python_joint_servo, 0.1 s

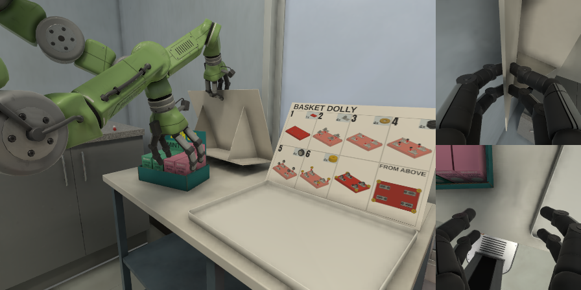R joints -27 -44 66 94 138 117 -121, 407 -50 134, 33 11 -94, 31 -95 0, 90, tips 18 -53 147, 18 53 147, -18 52 147, -18 -52 147. L joints -11 54 -2 71 116 118 147, 757 166 289, 48 32 -82, -87 2 -49, 0, tips 19 6 146, 18 -6 146, -18 -7 146, -18 5 146. Torso joints 750. Base. Camera 51 -587 320, 66 72 -23, 73 -68 -1
right.servo_j([-0.463, -0.767, 1.145, 1.637, 2.402, 2.046, -2.119])
right.gripper.move(0.090)
right.move_thumb(0.018, -0.053, 0.147)
right.move_index(0.018, 0.053, 0.147)
right.move_middle(-0.018, 0.052, 0.147)
right.move_ring(-0.018, -0.052, 0.147)
left.servo_j([-0.197, 0.943, -0.040, 1.245, 2.024, 2.067, 2.557])
left.gripper.move(0.000)
left.move_thumb(0.019, 0.006, 0.146)
left.move_index(0.018, -0.006, 0.146)
left.move_middle(-0.018, -0.007, 0.146)
left.move_ring(-0.018, 0.005, 0.146)
torso.move(0.750)
base.move(0.000, 0.000, 0.000)

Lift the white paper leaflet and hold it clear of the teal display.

right.servo_j([-0.463, -0.768, 1.145, 1.638, 2.403, 2.046, -2.119])
right.move_middle(-0.018, 0.053, 0.147)
right.move_ring(-0.018, -0.053, 0.147)
left.servo_j([-0.199, 0.941, -0.038, 1.249, 2.021, 2.070, 2.557])
left.move_thumb(0.019, -0.013, 0.134)
left.move_index(0.018, 0.023, 0.127)
left.move_middle(-0.018, 0.024, 0.126)
left.move_ring(-0.018, -0.025, 0.127)
